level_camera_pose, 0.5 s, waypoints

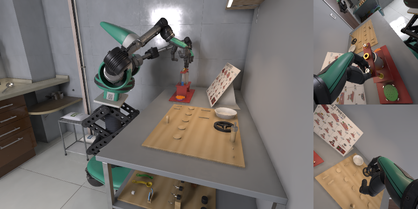R 137 120 1018, 6 100 0, 100 -6 -5, 17, tips 17 24 106, 17 70 108, 6 43 74, -10 40 66, -21 39 59. L 247 210 1488, 2 100 -1, 8 1 100, 7, tips 18 -35 124, 24 -60 125, 6 -55 124, -10 -43 56, -22 -42 51. Base. Camera 447, 0 35 94, 100 0 0
R534530504506600500600494495017t500500500i500500500m500500500r500500500l500500500 L562552622502600499508501600007t500500500i500500500m500500500r500500500l500500500 B500500500

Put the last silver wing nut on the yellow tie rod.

Rt500500501i500499500 L562553622502600499509500600021t500508499i500492500m500490500r500501501l501501501
